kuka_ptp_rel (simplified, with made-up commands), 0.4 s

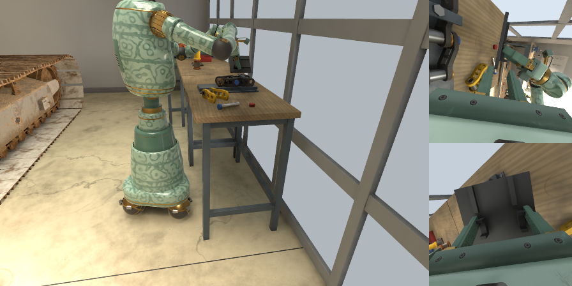R joints 66 51 -60 120 -148 88 66, 506 -168 1051, 50 30 -81, -33 -80 -50, 87. L joints 51 11 -32 95 106 -94 68, 496 -42 1103, 3 -87 -49, -21 -48 85, 28. Torso joints 373. Base. Camera -269 -1551 1281, 37 82 -44, 91 -41 2

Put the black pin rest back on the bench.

R: PTP_REL {A1 1.53, A2 0.53, A3 -6.28, A4 -6.75, A5 -0.86, A6 1.74, A7 -10.91}
R: GRIP(76.5)
L: PTP_REL {A1 -0.05, A2 1.07, A3 1.40, A4 1.13, A5 1.75, A6 -1.84, A7 1.07}
